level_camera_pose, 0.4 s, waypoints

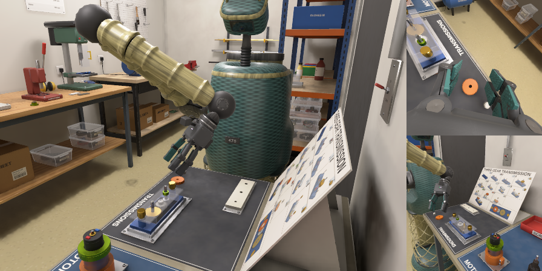R -86 361 789, -62 75 -22, -32 1 95, 61. Camera 429, 0 32 95, 100 -1 0
R479590447438575478468501595061

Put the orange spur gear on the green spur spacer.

R479594448438576482472500596061
